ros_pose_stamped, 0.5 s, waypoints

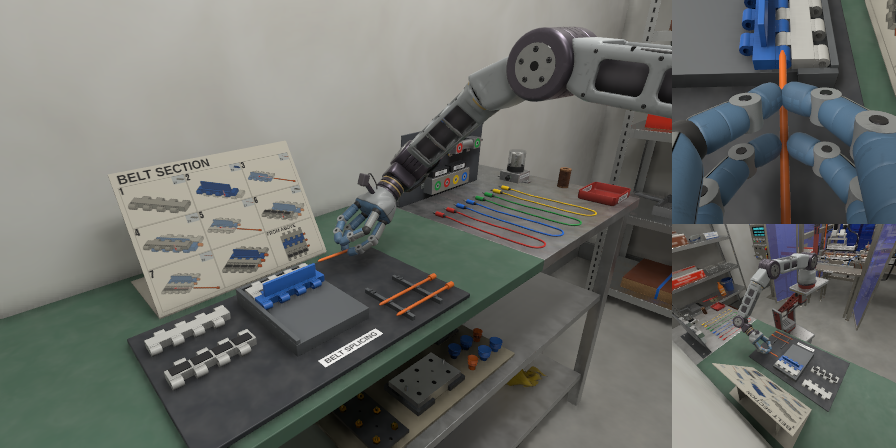R 425 -691 84, 81 14 -58, 17 -99 0, 0, tips 18 -7 146, 18 6 146, -18 9 146, -18 -9 146. Base. Camera 841 39 490, -44 -81 -39, -87 49 -3
pose: {position: {x: 0.4249, y: -0.6914, z: 0.0841}, orientation: {x: -0.884, y: -0.078, z: -0.459, w: 0.038}}
gripper: {position: 0.0000}
thumb: {thumb_x: 0.0184, thumb_y: -0.0071, thumb_z: 0.1457}
index: {index_x: 0.0184, index_y: 0.0058, index_z: 0.1461}
middle: {middle_x: -0.0184, middle_y: 0.0089, middle_z: 0.1463}
ring: {ring_x: -0.0184, ring_y: -0.0094, ring_z: 0.1461}
base: {forward: 0.0000, left: 0.0000, turn_left: 0.000}

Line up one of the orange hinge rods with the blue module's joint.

pose: {position: {x: 0.4326, y: -0.6910, z: 0.0617}, orientation: {x: -0.890, y: -0.077, z: -0.448, w: 0.041}}
thumb: {thumb_x: 0.0184, thumb_y: -0.0046, thumb_z: 0.1446}
index: {index_x: 0.0184, index_y: 0.0020, index_z: 0.1444}
middle: {middle_x: -0.0184, middle_y: 0.0050, middle_z: 0.1452}
ring: {ring_x: -0.0184, ring_y: -0.0049, ring_z: 0.1442}
